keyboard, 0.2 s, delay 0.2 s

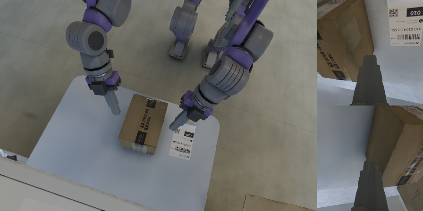R -79 596 231, 22 89 -39, 95 -29 -14, 0. L 101 597 185, -38 89 -24, 89 29 -34, 0. Camera 985, 8 92 39, 100 -9 0

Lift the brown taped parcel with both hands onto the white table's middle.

R> d10 f3 s3 L> a10 f3 w2
